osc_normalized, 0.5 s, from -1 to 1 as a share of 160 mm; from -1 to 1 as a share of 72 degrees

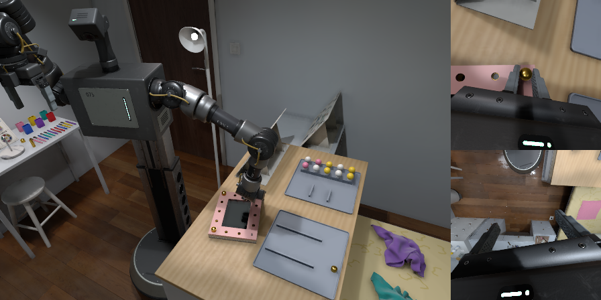R 384 -51 742, 0 0 -100, 0 100 0, 110. L -32 562 47, -63 14 -77, 22 98 1, 24. Base. Camera 1014 683 1100, -78 -20 -59, -21 98 -6

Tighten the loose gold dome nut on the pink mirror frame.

[0.000, 0.000, 0.000, 0.000, 0.000, 0.000, -1.00, -0.006, -0.001, 0.000, -0.003, 0.004, -0.400, 0.77, 0.000, 0.000, 0.000]
